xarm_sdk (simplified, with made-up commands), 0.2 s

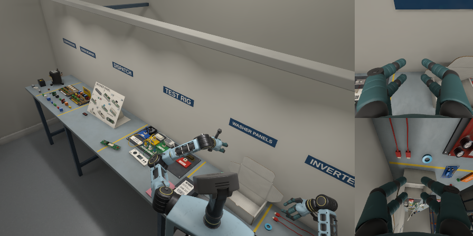R 481 -293 161, 11 54 -84, -99 11 -6, 27, tips 19 -22 131, 19 22 131, -19 22 131, -19 -21 131. L 571 155 340, 80 -20 -57, -24 -97 0, 30, tips 19 23 131, 19 -23 131, -19 -23 131, -19 23 131. Base. Camera -457 -98 1219, 72 40 -57, 51 -86 5
right.set_servo_cartesian([481.3, -293.4, 160.5, -175.7, 32.9, -93.9])
right.set_gripper_position(208)
right.move_thumb(18.8, -21.8, 131.2)
right.move_index(18.6, 21.7, 130.9)
right.move_middle(-18.6, 22.0, 130.8)
right.move_ring(-18.6, -21.2, 131.1)
left.set_servo_cartesian([570.7, 154.8, 340.4, 180.0, -55.0, -13.9])
left.set_gripper_position(226)
left.move_thumb(18.9, 22.7, 130.9)
left.move_index(18.6, -23.3, 130.9)
left.move_middle(-18.6, -23.2, 130.9)
left.move_ring(-18.6, 23.1, 131.1)
base.move(0.0, 0.0, 0.0)

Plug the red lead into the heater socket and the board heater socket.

right.set_servo_cartesian([496.7, -302.2, 97.0, -179.2, 23.1, -100.1])
right.set_gripper_position(205)
right.move_thumb(18.8, -21.1, 131.2)
right.move_index(18.6, 21.6, 130.9)
right.move_middle(-18.6, 21.9, 130.8)
right.move_ring(-18.6, -21.6, 131.2)
left.set_servo_cartesian([570.8, 154.8, 340.3, 180.0, -55.0, -13.9])
left.set_gripper_position(227)
left.move_index(18.6, -23.4, 130.8)
left.move_middle(-18.6, -23.3, 130.9)
left.move_ring(-18.6, 23.2, 131.0)
base.move(-0.1, 0.2, 0.0)
